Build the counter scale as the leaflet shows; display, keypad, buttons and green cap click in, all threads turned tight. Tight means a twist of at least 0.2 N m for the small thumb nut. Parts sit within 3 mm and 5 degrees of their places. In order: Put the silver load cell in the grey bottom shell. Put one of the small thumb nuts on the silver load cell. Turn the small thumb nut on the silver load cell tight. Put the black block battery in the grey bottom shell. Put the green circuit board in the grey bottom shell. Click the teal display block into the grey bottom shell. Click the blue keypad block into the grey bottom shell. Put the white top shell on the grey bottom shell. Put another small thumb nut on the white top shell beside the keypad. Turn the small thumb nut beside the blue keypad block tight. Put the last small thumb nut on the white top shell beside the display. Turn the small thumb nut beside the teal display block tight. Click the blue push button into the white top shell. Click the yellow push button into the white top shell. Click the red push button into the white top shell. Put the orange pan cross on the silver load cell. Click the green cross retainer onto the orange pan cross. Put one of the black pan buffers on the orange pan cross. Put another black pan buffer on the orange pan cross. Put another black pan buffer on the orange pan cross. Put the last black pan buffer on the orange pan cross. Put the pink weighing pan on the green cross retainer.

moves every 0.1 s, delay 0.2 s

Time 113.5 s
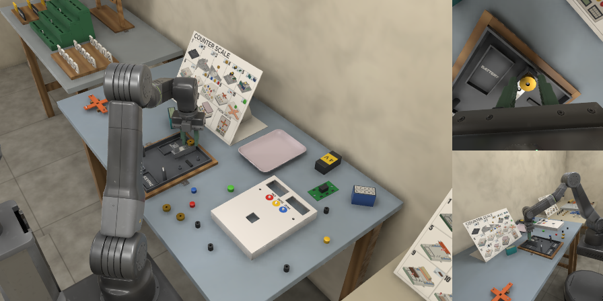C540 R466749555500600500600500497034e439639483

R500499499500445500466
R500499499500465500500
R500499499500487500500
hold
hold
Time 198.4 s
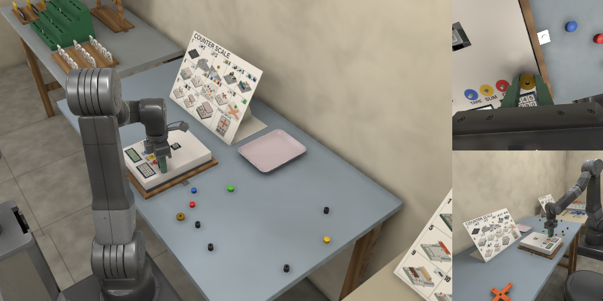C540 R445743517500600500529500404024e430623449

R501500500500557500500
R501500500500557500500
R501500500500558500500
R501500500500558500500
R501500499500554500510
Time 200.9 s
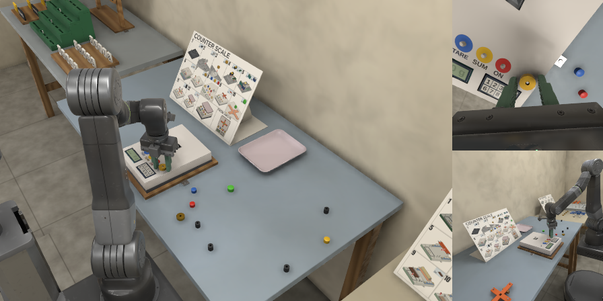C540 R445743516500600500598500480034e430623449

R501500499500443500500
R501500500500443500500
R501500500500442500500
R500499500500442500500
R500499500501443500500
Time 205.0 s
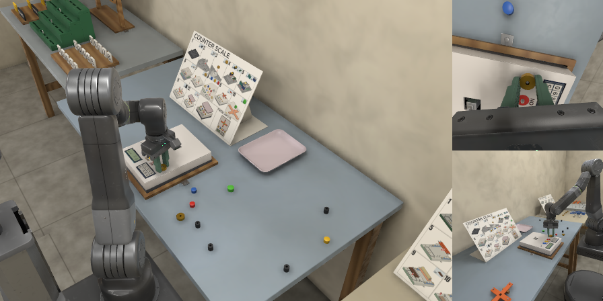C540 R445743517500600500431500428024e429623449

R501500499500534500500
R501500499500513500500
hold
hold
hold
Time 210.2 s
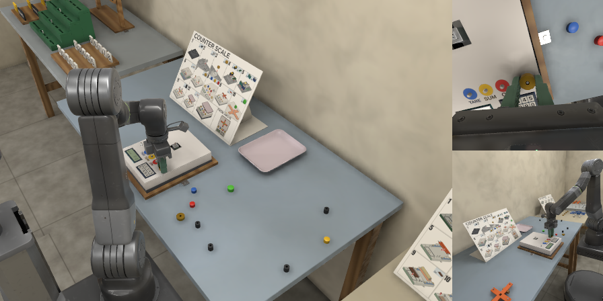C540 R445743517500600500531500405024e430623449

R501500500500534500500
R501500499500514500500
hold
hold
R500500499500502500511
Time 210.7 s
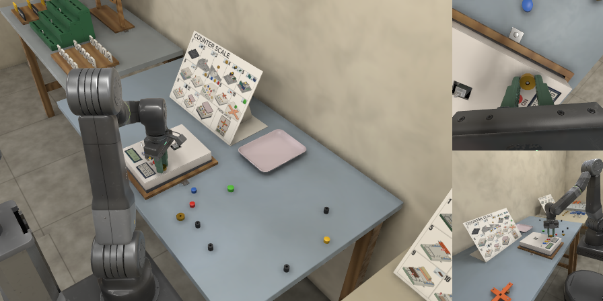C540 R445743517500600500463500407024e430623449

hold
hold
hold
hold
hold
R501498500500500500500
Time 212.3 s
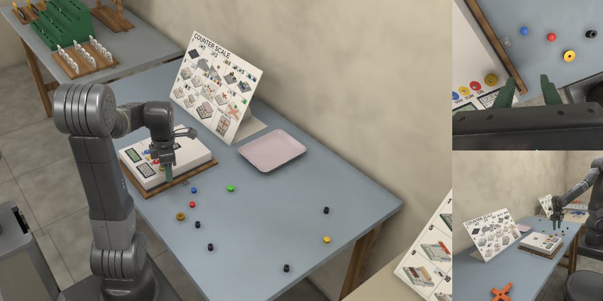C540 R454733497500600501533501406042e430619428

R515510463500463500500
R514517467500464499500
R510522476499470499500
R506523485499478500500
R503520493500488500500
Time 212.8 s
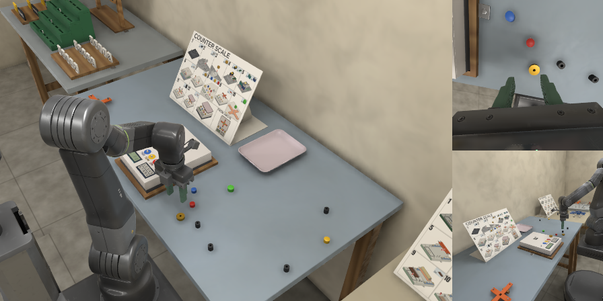C540 R461738478500600500584500446042e429619416

R501515497
R501508499
hold
hold
hold
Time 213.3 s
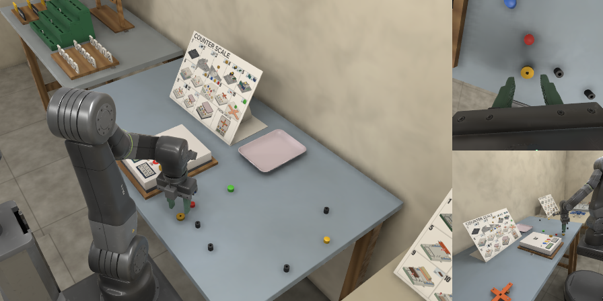C540 R463747475500600500591500459042e430619422

hold
hold
R500500501
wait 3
R500508500
R499516500
R500522500
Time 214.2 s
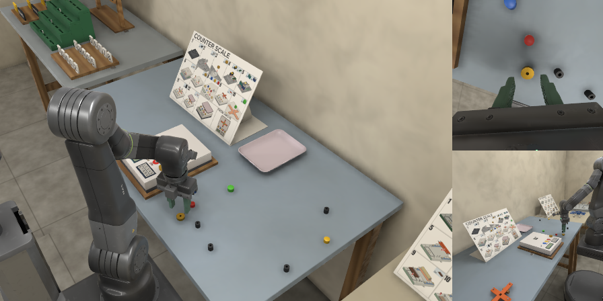C540 R463747475500600500591500459042e430619423

R500523500
R500517500
R500509500
hold
hold
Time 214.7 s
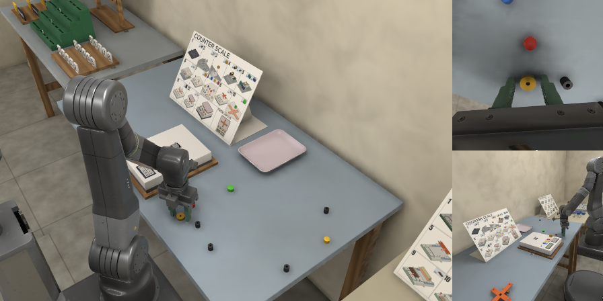C540 R463757475500600500591500459042e434620434

R500500499500500500460
R500500499500500500460
R500500500500500500460
R500499500500500500460
hold
hold
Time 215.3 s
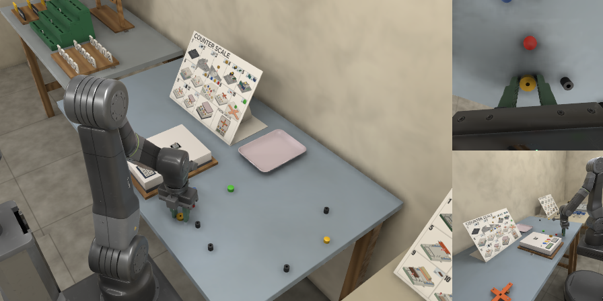C540 R463757475500600500591500459025e434620435

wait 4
R500489500500495500500
R500477500500488500500
R500467500500477500500
R499462503500467500500
R495461508500461500500
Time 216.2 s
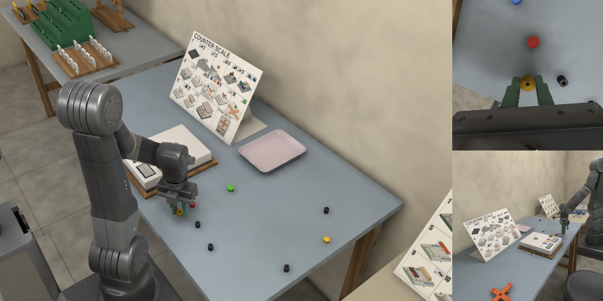C540 R462751475500600500596500471025e432619429

R492464514500460500500
R488472523500460500500
R484480530500460500500
R482489534500460500500
R481496536500460500500
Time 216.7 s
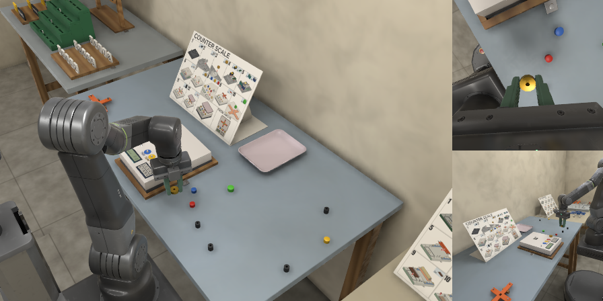C540 R458733483500600500591500540025e429619415

R481499537500460500500
R481500537500461501500
R481500536500461501500
R481500536500460500500
R480499536501460500500
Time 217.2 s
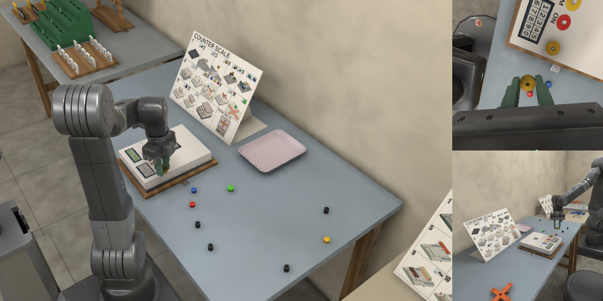C540 R448731502500600499541501591025e430619427

R480500536501460501500
R481500536501460501500
R482500536500460500500
R481499536500460500500
R481499536501460500500
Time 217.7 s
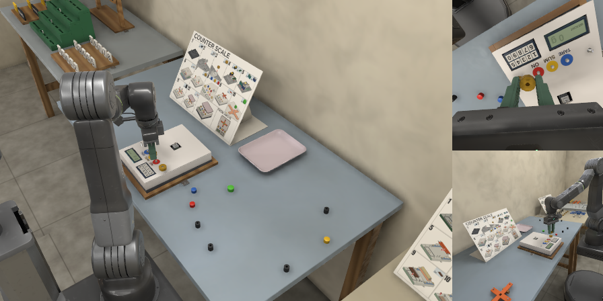C540 R437731522500600500468500595025e428622443

R481500535501460501500
R481502534500462501500
R482506533500472500500
R485510529501483500500
R490511518501492500500
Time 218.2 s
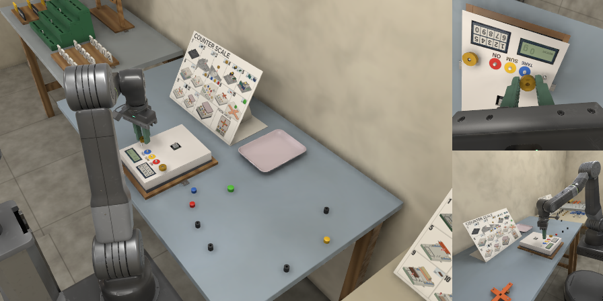C540 R427732541500600499414500551025e424627459

R495510509
R499506502
hold
hold
R500499499
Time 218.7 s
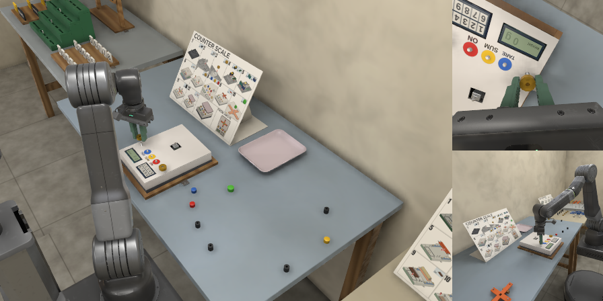C540 R423737549500600500409500541025e421631469

hold
hold
hold
R501499498
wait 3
R500503499
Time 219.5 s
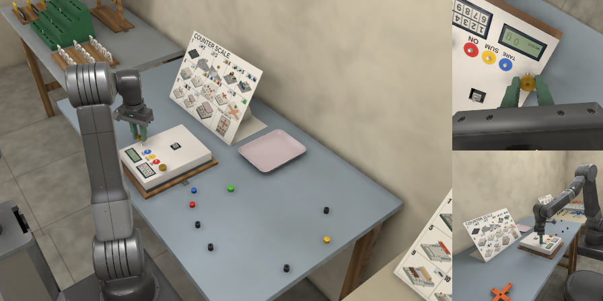C540 R423737548500600500409500542025e421631468

R500507499
R500507499
R500505499
R500504499
R500504500
hold
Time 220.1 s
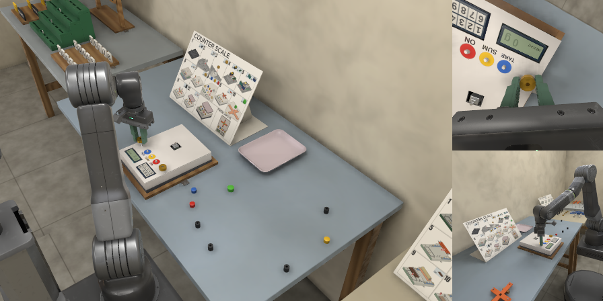C540 R423740548500600500409500542025e421631470

R501501499
hold
hold
R500502499
R500504499500504500500
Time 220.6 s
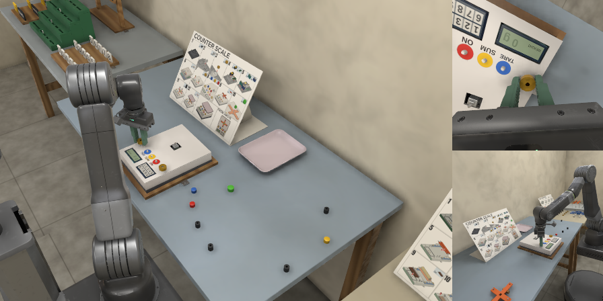C540 R423741548500600500409500542025e421632471

R500503499500523500500
R500500499500544500500
R500499499500555500500
R500499499500557500500
R500499499500558500500
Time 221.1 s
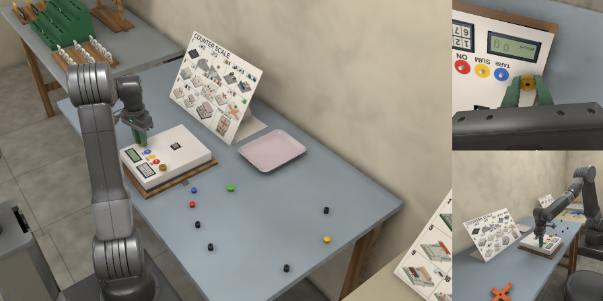C540 R423742548500600500427500569024e420632471

R500499499500558500500
R500499499500557500500
R500499499500557500500
R500499499500558500500
R500499499500558500500
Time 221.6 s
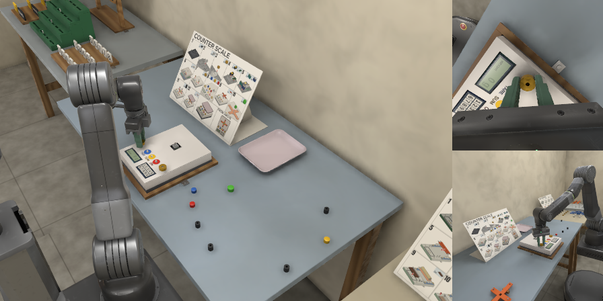C540 R423742548500600500524500597024e420632471

R500499499500557500500
R500499499500557500500
R500499499500558500500
R500499499500558500500
R500499499500557500500
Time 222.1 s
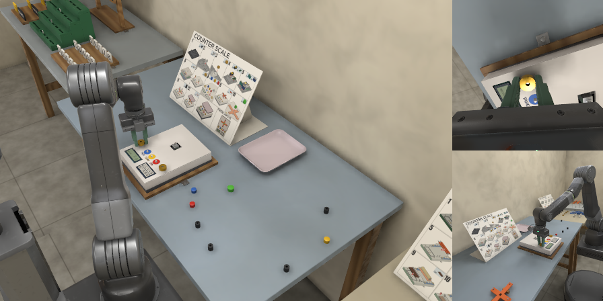C540 R423742549500600500596500527024e420632471

R500499499500557500500
R500499499500558500500
R500499499500558500500
R500499499500557500500
R500499499500557500500
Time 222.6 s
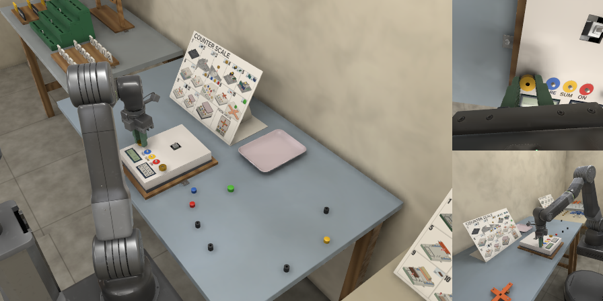C540 R423742549500600500571500429024e420632471

R500499499500558500500
R500499499500558500500
R500499499500557500500
R500499499500557500500
R500499499500558500500
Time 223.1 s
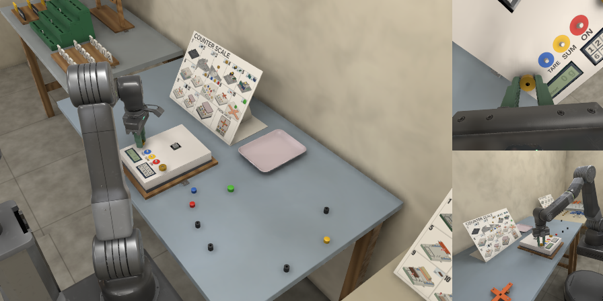C540 R423743548500600500473500404024e420632471

R500499499500554500510
R500499499500534500500
R500499499500513500500
hold
hold
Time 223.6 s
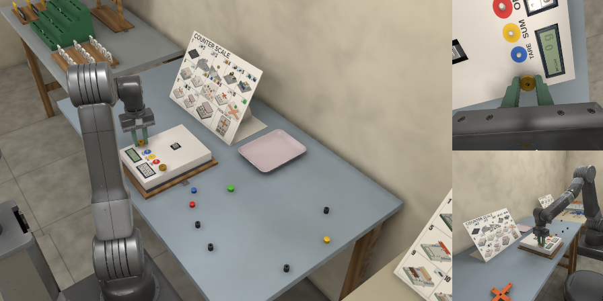C540 R423743548500600500407500463024e420632471

hold
R500499499500496500500
R500499499500476500500
R500499499500455500500
R501500499500445500500
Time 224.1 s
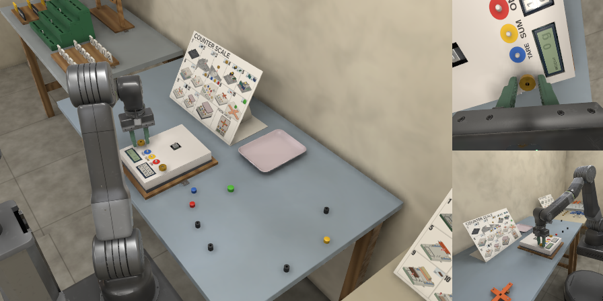C540 R423742548500600500407500463034e420632471

R501500499500443500500
R501500499500443500500
R500499499500442500500
R500499499500442500500
R500499499500443500500
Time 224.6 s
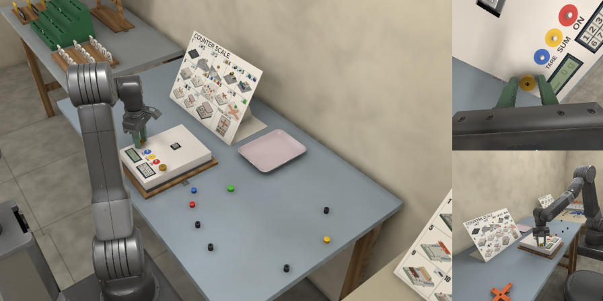C540 R423742548500600500476500403034e420632471

R500499500500443500500
R500499500500442500500
R500500499500442500500
R501500499500443500500
R501499499500443500500
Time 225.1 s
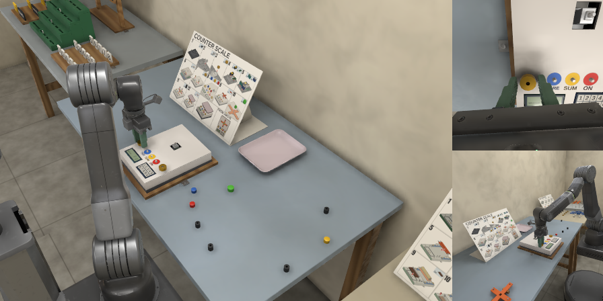C540 R423742549500600500573500431034e420632471

R500499499500443500500
R500499499500442500500
R500500499500442500500
R500500499500443500500
R500499499500443500500
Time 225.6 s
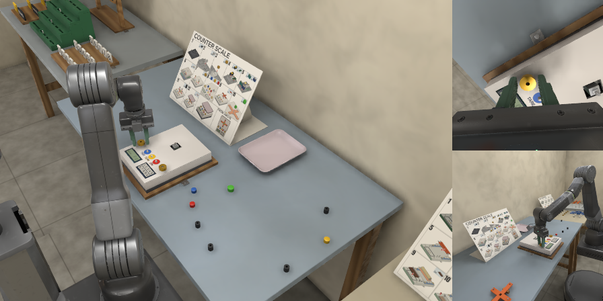C540 R423742548500600500596500530034e420632471

R500499499500442500500
R500499499500442500500
R500499499500443500500
R501499499500443500500
R501500499500442500500
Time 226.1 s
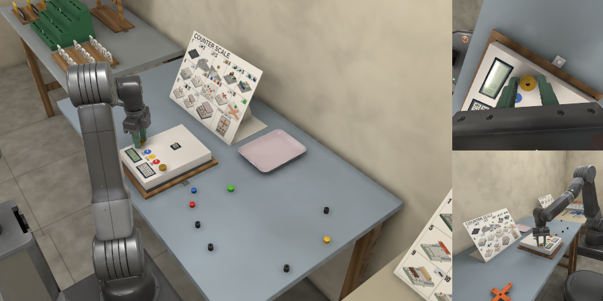C540 R423742548500600500521500598034e420632471

R501500499501442500500
R500499499501443500500
R500499499500447500466
R500499499500466500500
R500500499500487500500
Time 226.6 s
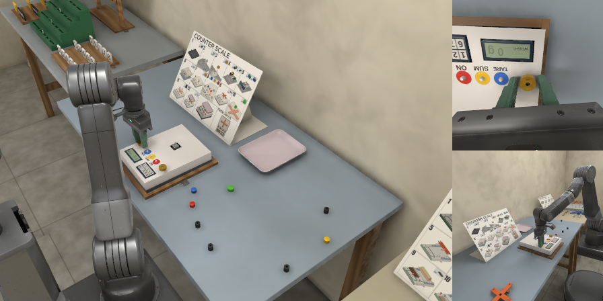C540 R423742548500600500425500566034e420632471

hold
hold
hold
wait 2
R500500499500524500500
R500500499500547500500
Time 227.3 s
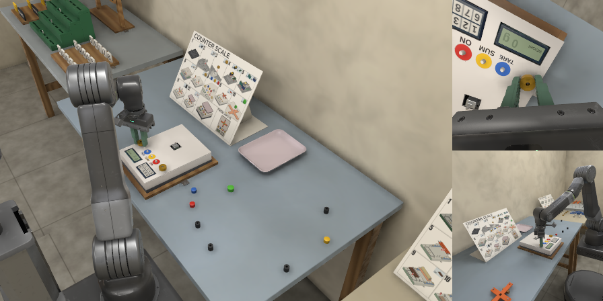C540 R423742548500600500409500541024e420632471

R500500499500557500500
R500500499500557500500
R500500499500557500500
R500500499500557500500
R500500499500558500500
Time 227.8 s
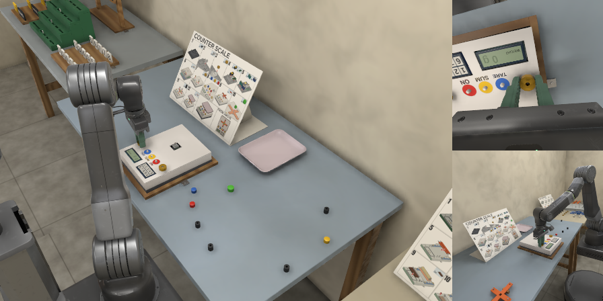C540 R423742548500600500462500592024e420632471

R500500499500558500500
R500500499500558500500
R500500499500557500500
R500500499500557500500
R500500499500558500500
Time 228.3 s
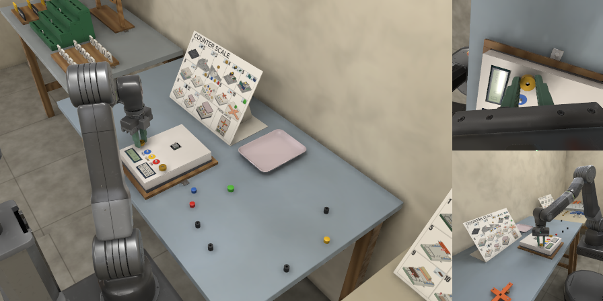C540 R423742549500600500562500579024e420632471

R500500499500558500500
R500500499500557500500
R500500499500557500500
R500500499500558500500
R500500499500558500500
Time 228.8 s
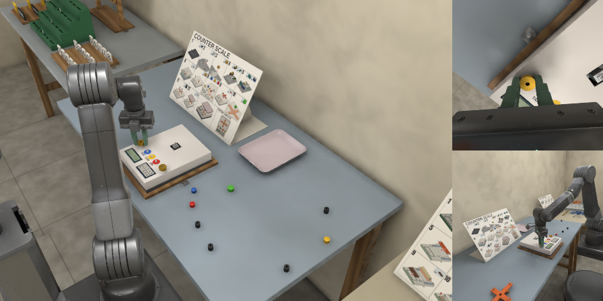C540 R423742549500600500599500485024e420632471

R500500499500558500500
R500500499500557500500
R500500499500557500500
R500500499500558500500
R500500499500558500500
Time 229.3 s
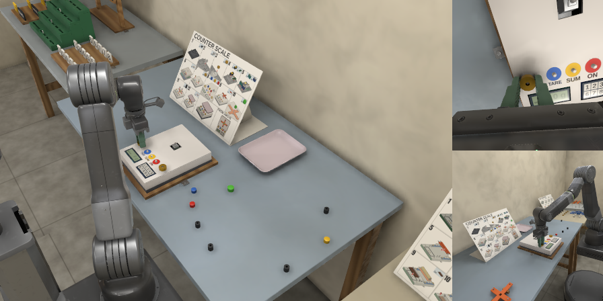C540 R423743548500600500536500407024e420632472

R500500499500557500500
R500500499500557500500
R500500499500558500500
R500500499500554500510
R500500499500534500500
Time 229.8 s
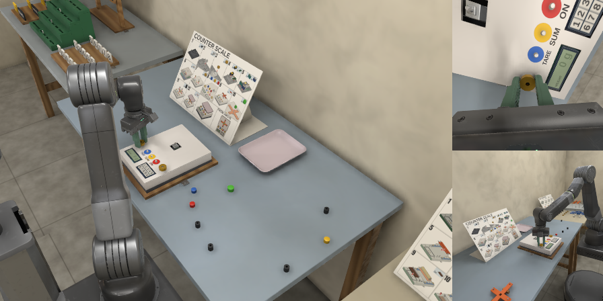C540 R423743548500600500436500423024e420632471

R500500499500513500500
hold
hold
hold
R500499499500496500500
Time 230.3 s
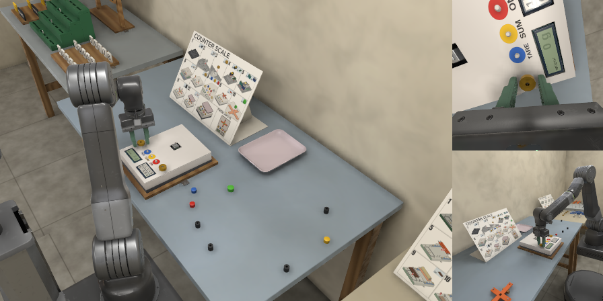C540 R423743548500600500406500465034e420632471

R500499499500476500500
R501499499500455500500
R501499499500445500500
R500499500500443500500
R500499500500442500500
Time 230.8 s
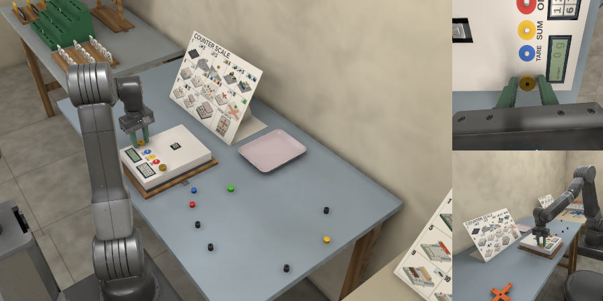C540 R423743548500600500430500428034e420632471

R500500499500442500500
R501500499500443501500
R500499499500443501500
R500499499500443500500
R500499499500442500500
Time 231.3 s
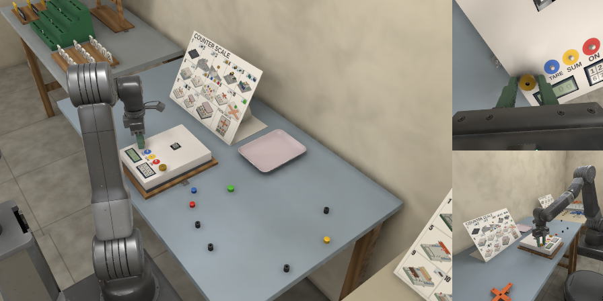C540 R423743548500600500528500404034e420632471

R501499499500442500500
R501500499500443500500
R500500499500443500500
R500499499500442500500
R500499500500442500500
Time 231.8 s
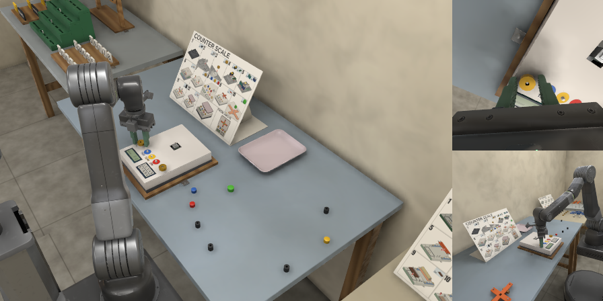C540 R423743548500600500597500477034e420632471

R500499499500443500500
R500500499500443500500
R500499499500443500500
R500499499500442500500
R500499499500442501500
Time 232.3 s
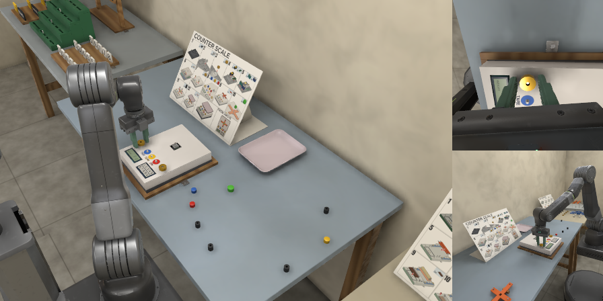C540 R423743548500600500568500574034e420632472

R501500499500443501500
R501500499501443500500
R500499499501442500500
R500499499500442500500
R500499499500443500500
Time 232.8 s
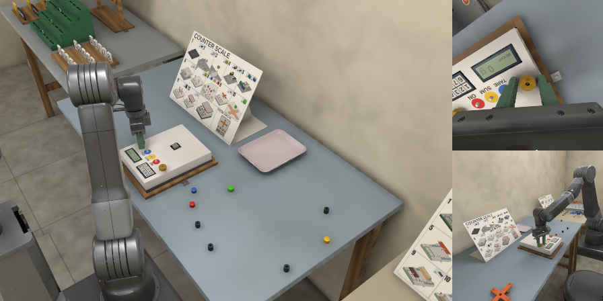C540 R423743548500600500469500595034e420632471

R501500499500447500466
R501499499500466500500
R500500499500487500500
R500499499
hold
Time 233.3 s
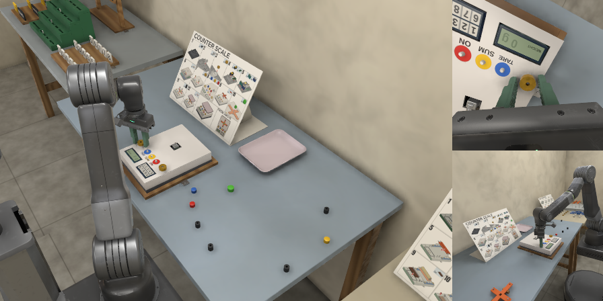C540 R423743548500600500409500541030e420632471

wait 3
R500499499500524500500
R500499499500547500500
R500499499500556500500
R500499499500557500500
R500499499500558500500
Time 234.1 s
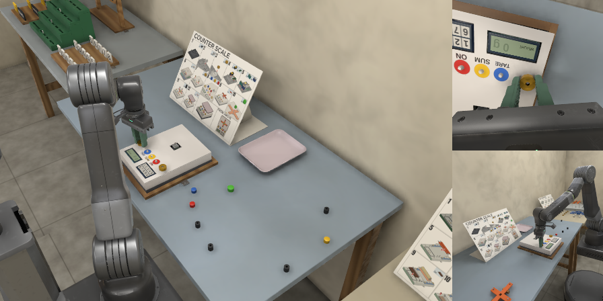C540 R423743548500600500427500569024e420632471

R500499499500558500500
R500499499500557500500
R500499499500557500500
R500499499500558500500
R500499499500558500500
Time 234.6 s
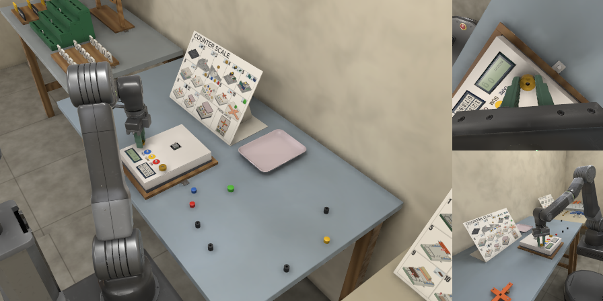C540 R423743548500600500524500597024e420632471

R500499499500557500500
R500499499500557500500
R500499499500558500500
R500499499500558500500
R500499499500558500500
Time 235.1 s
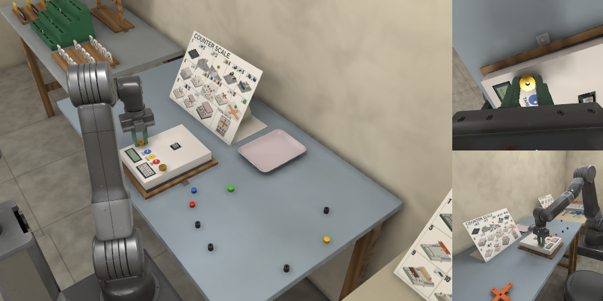C540 R423743548500600500596500527024e420632471

R500499499500557500500
R500499499500557500500
R500499499500558500500
R500499499500558500500
R500499499500557500500
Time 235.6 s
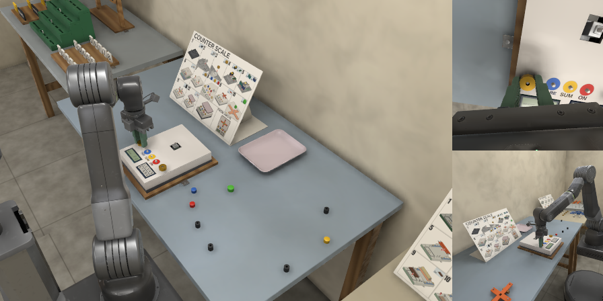C540 R423743548500600500571500430024e420632471

R500499499500557500500
R500499499500558500500
R500499499500558500500
R500499499500558500500
R500499499500557500500
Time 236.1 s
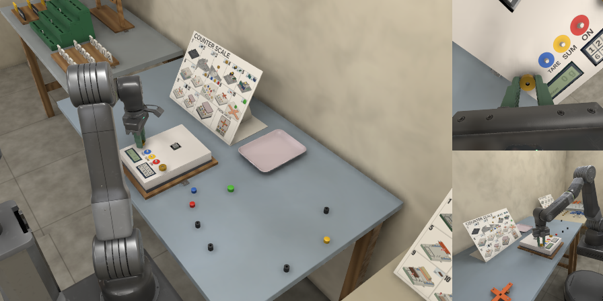C540 R423743548500600500473500404024e420632472

R500499499500553500510
R500499499500534500500
R500499499500513500500
hold
hold
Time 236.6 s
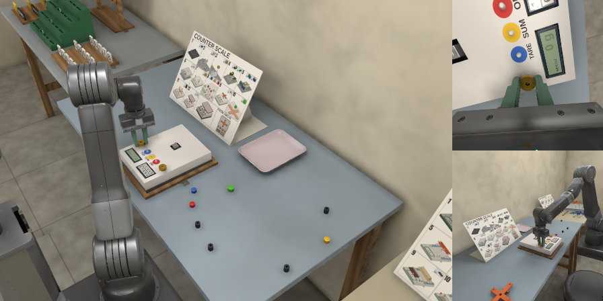C540 R423743548500600500407500463024e420632472

hold
R500500499500496500500
R501500499500477500500
R501499499500456500500
R501499499500445500500
